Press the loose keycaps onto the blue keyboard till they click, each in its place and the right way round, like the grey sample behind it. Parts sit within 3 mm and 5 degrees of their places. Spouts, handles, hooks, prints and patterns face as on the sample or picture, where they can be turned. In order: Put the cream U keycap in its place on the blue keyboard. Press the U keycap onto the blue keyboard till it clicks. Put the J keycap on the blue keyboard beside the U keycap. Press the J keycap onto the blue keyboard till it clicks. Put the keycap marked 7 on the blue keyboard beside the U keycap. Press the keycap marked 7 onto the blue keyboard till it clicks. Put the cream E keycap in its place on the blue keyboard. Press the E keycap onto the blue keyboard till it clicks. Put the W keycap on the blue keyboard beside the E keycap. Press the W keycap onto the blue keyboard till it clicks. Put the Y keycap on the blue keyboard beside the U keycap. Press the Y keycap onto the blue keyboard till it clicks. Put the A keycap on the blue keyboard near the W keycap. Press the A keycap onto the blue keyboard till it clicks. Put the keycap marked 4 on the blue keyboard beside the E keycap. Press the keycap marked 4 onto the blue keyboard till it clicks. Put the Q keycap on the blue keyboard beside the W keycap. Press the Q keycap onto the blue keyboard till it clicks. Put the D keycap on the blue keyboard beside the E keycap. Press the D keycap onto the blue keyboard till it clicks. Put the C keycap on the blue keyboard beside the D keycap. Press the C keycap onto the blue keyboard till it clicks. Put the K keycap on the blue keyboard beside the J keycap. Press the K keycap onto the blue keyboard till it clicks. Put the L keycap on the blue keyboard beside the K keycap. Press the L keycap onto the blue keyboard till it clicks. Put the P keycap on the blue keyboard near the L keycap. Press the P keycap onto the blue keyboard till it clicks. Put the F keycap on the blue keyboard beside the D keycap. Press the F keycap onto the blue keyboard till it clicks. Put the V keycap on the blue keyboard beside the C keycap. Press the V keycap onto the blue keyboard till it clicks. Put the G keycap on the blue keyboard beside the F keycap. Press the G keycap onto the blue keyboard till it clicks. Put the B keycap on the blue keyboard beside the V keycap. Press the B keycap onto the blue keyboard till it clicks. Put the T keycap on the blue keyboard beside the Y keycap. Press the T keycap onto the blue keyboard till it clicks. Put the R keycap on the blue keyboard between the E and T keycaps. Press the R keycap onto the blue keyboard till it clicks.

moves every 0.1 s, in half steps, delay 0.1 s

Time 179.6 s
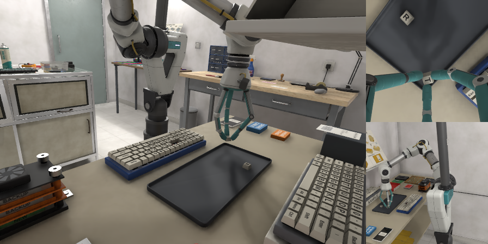C519 R538559403500600500409500541015t500486699i512507699m488507699e455451394

R440492490500412500500e427538479
R433496488500406500500m502498499
R428496487499404501500
R426498486499404501500
R424498488499404501500
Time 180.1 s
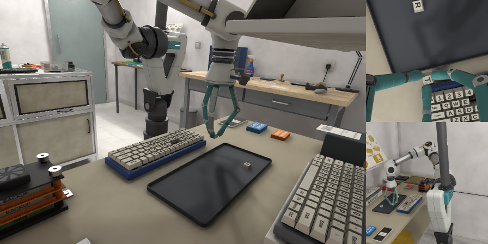C519 R524558399500600500404500471015t500486699i512507699m488507699e439458391

R424498488501404501500m502499500
R424498488500404503500e411550497
R428500487500404503500e412556498
R430502488499406501500
R437504490500406500500
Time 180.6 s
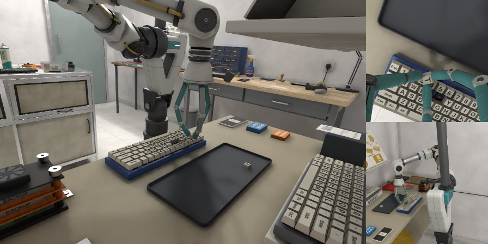C519 R509558397500600500440500420015t500486699i512507699m488507700e421468391

R445506493500410500500
R456506494499418501500
R469506496500432503500
R482504498500452503500
R490502501501470501500
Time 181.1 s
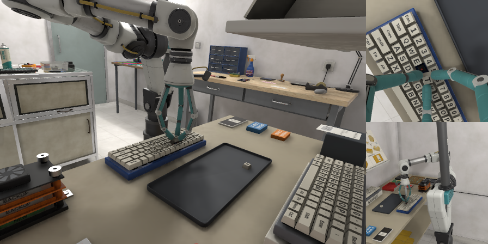C519 R499560395500600500498500400015t500486699i512507699m488507700e411475393

R497500503500484500500
hold
hold
hold
R500504503500502500500
